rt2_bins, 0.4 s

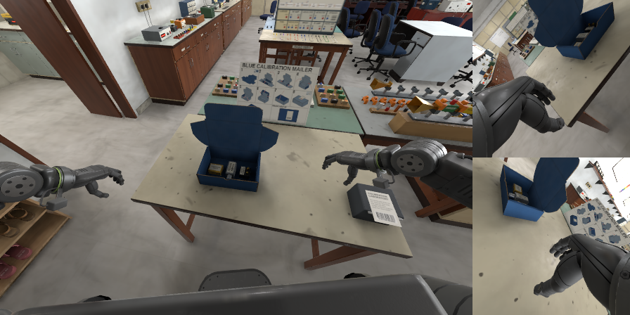R 399 -359 152, 1 0 -100, 87 50 0, 64, tips 12 1 105, 17 78 105, 4 78 105, -11 78 102, -23 79 90. L 397 362 153, 0 0 -100, -87 50 0, 36, tips 13 -15 104, 18 -64 105, 3 -64 105, -10 -65 102, -23 -66 92. Base. Head -4 50. Camera 127 -8 592, 64 -4 -77, -7 -100 0

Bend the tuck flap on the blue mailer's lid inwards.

0 128 129 128 128 128 128 50 128 128 128 128 128 128 128 128 128 128 128 128 128 128 128 128 129 127 127 128 128 141 128 128 128 128 128 128 128 128 128 128 128 128 128 128 128 93 194 90 128 128
